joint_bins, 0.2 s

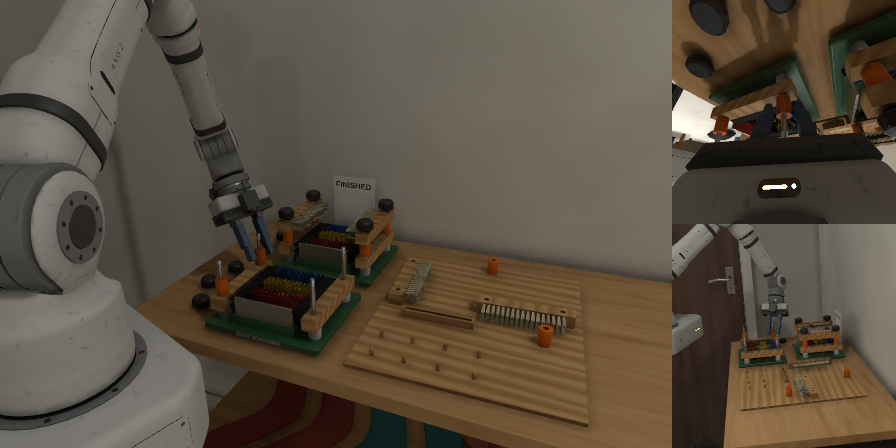R joints -38 46 104 -29 53 -29, 477 215 83, -1 -50 -87, 100 -2 0, 31. Torso joints 535. Camera -41 -498 491, 66 65 -38, 69 -72 -2

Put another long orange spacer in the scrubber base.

128 126 128 129 129 127 71 128
